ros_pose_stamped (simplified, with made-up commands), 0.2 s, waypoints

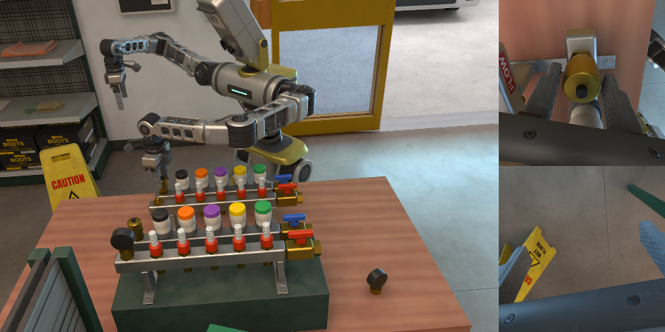R 321 -440 1098, 0 0 -100, 65 76 0, 110. L 473 -30 972, 0 0 -100, -88 -47 0, 41. Base. Camera 1109 989 1759, -61 -58 -54, -67 74 -5
right_pose: {position: {x: 0.3207, y: -0.4399, z: 1.0984}, orientation: {x: -0.344, y: -0.939, z: -0.001, w: 0.000}}
right_gripper: {position: 0.1100}
left_pose: {position: {x: 0.4732, y: -0.0297, z: 0.9719}, orientation: {x: -0.858, y: 0.513, z: 0.003, w: 0.000}}
left_gripper: {position: 0.0413}
base: {forward: 0.0000, left: 0.0000, turn_left: 0.000}

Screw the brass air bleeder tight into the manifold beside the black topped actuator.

right_pose: {position: {x: 0.3207, y: -0.4391, z: 1.0982}, orientation: {x: -0.340, y: -0.940, z: 0.003, w: 0.000}}
left_pose: {position: {x: 0.4734, y: -0.0290, z: 0.9721}, orientation: {x: -0.954, y: 0.299, z: 0.003, w: 0.000}}
